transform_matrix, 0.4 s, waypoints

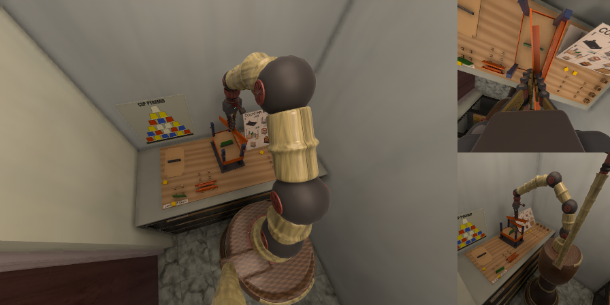R 618 -5 381, -5 -1 -100, 39 -92 -1, 2. Base. Camera 46 173 1054, 51 -14 -85, -26 -96 0
matrix: 0.919 0.392 -0.049 0.618 0.392 -0.920 -0.007 -0.005 -0.048 -0.012 -0.999 0.381; gripper: 0.002
base: 0.000 0.000 0.000

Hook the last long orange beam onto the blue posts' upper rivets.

matrix: 0.989 0.140 -0.052 0.654 0.141 -0.990 0.006 0.082 -0.050 -0.013 -0.999 0.357; gripper: 0.000
